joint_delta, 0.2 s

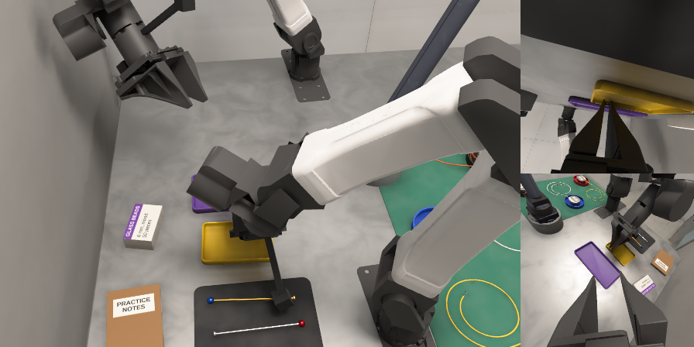R joints 22 27 84 82 41 45, 304 -43 159, -41 65 -64, 58 73 36, 40. L joints 29 -15 149 21 50 -53, 233 112 17, -2 -72 -69, 100 -2 -1, 9. Camera 303 583 635, -11 -68 -72, -99 16 0

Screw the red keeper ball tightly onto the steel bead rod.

L502501499500500500515
